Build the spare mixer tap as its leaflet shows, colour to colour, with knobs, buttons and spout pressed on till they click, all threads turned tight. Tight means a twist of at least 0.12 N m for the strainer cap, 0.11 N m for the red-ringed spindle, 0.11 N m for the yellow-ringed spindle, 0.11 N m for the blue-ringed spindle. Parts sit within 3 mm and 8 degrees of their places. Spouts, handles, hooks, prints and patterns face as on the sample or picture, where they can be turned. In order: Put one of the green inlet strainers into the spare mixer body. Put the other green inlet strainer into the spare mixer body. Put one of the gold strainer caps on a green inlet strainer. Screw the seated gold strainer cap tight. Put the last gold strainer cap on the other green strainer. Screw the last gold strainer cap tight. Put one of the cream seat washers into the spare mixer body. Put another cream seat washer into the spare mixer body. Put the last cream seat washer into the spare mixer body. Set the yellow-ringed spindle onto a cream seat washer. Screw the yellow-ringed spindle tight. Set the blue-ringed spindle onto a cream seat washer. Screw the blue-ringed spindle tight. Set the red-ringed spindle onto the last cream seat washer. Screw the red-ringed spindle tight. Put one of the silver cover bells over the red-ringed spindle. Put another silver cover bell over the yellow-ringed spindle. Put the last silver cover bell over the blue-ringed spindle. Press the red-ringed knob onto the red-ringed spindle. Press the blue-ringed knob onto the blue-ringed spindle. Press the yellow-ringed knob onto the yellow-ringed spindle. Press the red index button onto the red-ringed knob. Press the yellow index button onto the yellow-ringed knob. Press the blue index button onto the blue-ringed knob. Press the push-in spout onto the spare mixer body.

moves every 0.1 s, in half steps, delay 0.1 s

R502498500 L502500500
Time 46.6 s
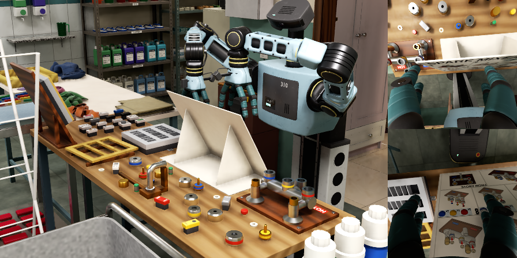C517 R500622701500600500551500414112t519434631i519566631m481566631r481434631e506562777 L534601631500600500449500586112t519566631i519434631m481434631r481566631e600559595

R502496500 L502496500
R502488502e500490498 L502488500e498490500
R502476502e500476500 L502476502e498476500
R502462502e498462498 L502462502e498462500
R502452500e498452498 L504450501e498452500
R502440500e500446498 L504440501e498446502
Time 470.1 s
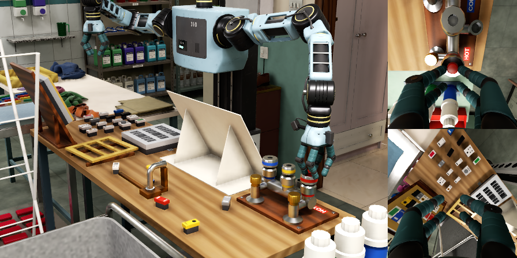C517 R396578773500600500599500484027t519478631i519522631m481522631r481478631e432555833 L582628566500600500581500558018t519517631i519483631m481483631r481516631e588536633

Lt500492497i500512495m500511496r500488495
Lt500487494i500519491m500516492r500482491
Li500518492
L500496502t500487495i500518492m500511495r500489495
L500494502t500489496i500517493m500508497r500492497
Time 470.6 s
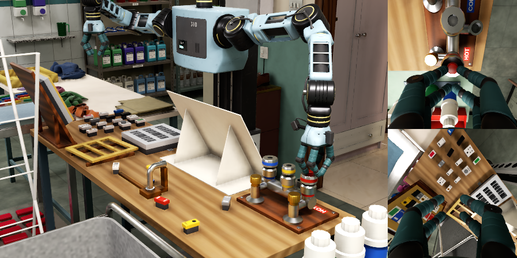C517 R396578773500600500599500484027t519478631i519522631m481522631r481478631e432555833 L582628566500600500581500558013t519515630i519485630m481493627r481505627e588536633

L500492502t500493499i500511497m500502500r500498500e507504507
Lt500496499i500507498m500499501r500502501e504504503
hold
Lt500496499i500506498m500502500r500499500
Lt500496499i500505498m500503499r500496499
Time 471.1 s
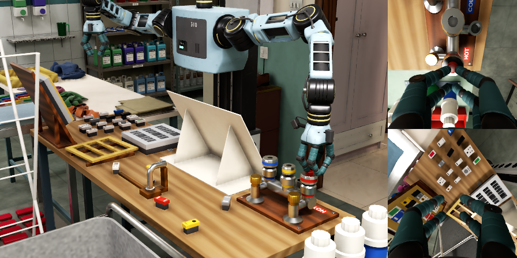C517 R396578773500600500599500484027t519478631i519522631m481522631r481478631e432555833 L582627566500600500581500558005t519511629i519490629m481492629r481507628e589536634

Lt500496499i500506498m500505498r500495498
Lt500497499i500505498m500503499r500497499
Lt500499500i500502499m500501500r500500501
Lt500500501i500501500m500498501r500502501
Lt500501501i500499501m500497501r500503501
Lt500502501i500498501m500496501r500503501
Lt500507501i500494501m500493501r500508501
Lt500511501i500489501m500489501r500513501
Lt500512501i500488501m500488501r500514501
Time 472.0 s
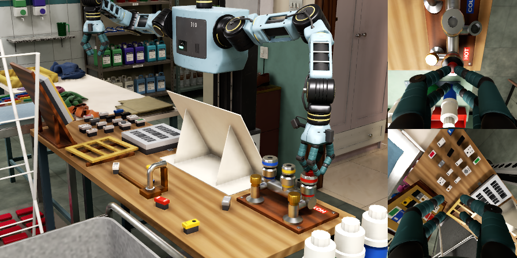C517 R396578773500600500599500484027t519478631i519522631m481522631r481478631e432555832 L582627566500600500581500558006t519511630i519489630m481489630r481509630e588536634

Li500490501r500510501
hold
Li500498500
Li500499500
L500492502
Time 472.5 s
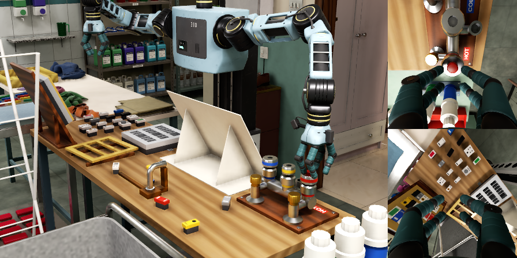C517 R396578773500600500599500484027t519478631i519522631m481522631r481478631e432555832 L582627566500600500581500558030t519523631i519477631m481477631r481523631e588536634

L500480502
L500470502
L502464502
L500470502
L500480502
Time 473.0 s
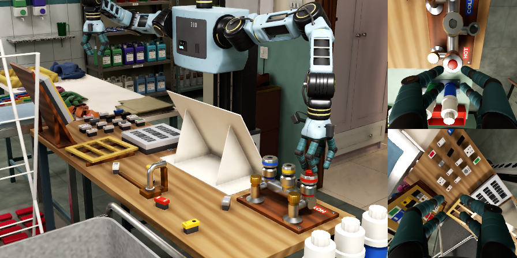C517 R396578773500600500599500484027t519478631i519522631m481522631r481478631e432555832 L582623566500600500581500558030t519523631i519477631m481477631r481523631e589534635

L500492502
hold
hold
Le506510503
Le513522506
Le520534514
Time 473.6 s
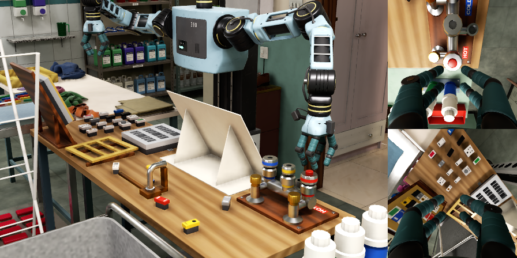C517 R396578773500600500599500484027t519478631i519522631m481522631r481478631e432555833 L582621566500600500581500558030t519523631i519477631m481477631r481523631e590534636

Le520540512
Le518540512
Le516542512
Le513544508
L500498502e514546512
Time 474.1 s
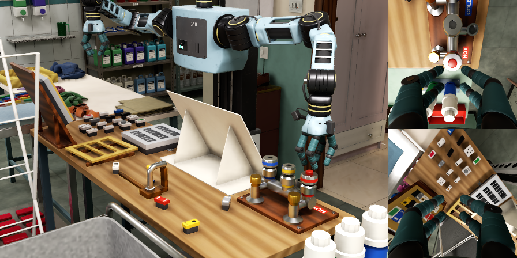C517 R396578773501600500599499484027t519478631i519522631m481522631r481478631e432555833 L582621566500600500581500558030t519523631i519477631m481477631r481523631e594542638

Re500502500 Le509548511
Re500504500 Le507550509
Le503548506
hold
hold
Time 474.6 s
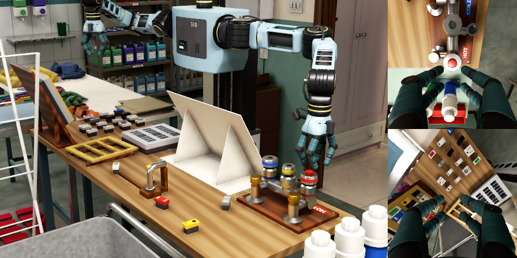C517 R396578773501600500599499484027t519478631i519522631m481522631r481478631e432555832 L582621566500600500581500558030t519523631i519477631m481477631r481523631e596552641

hold
hold
L491492507500504500500t500502500i500498500m500498500r500502500
L479486511500512500500
L456480522500524500500
